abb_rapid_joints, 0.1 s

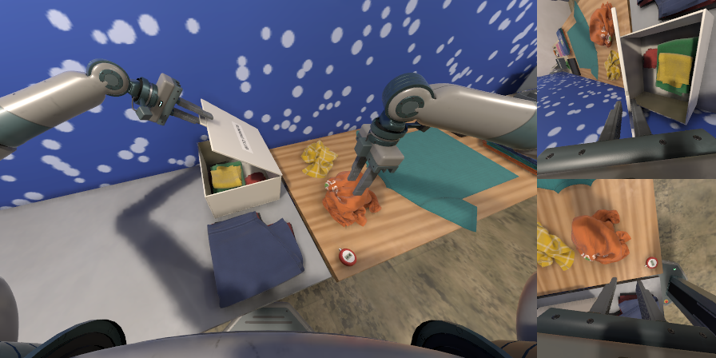R joints 92 55 -82 128 96 -96 -17, 474 -259 278, 0 0 -100, -100 0 0, 44. L joints 87 58 -77 104 99 -52 69, 694 214 361, 43 -61 -67, -23 64 -73, 20. Torso joints 750. Base. Head 0 49. Camera 134 1 692, 66 0 -75, 0 -100 0
T_ROB_R: MoveAbsJ [91.7,54.8,-82.5,127.9,96.1,-96.2,-16.8], vmax, fine, tool0;
T_ROB_R: g_MoveTo 44.3;
T_ROB_L: MoveAbsJ [86.7,58.1,-77.3,104.2,98.6,-52.3,68.5], vmax, fine, tool0;
T_ROB_L: g_MoveTo 20.5;
Set_torso [749.6];
Set_base [0.0,0.0,0.0];
Set_head [0.1,48.7];

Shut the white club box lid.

T_ROB_L: MoveAbsJ [79.2,62.6,-74.9,103.9,105.4,-45.9,58.2], vmax, fine, tool0;
T_ROB_L: g_MoveTo 20.3;
Set_head [0.1,48.6];
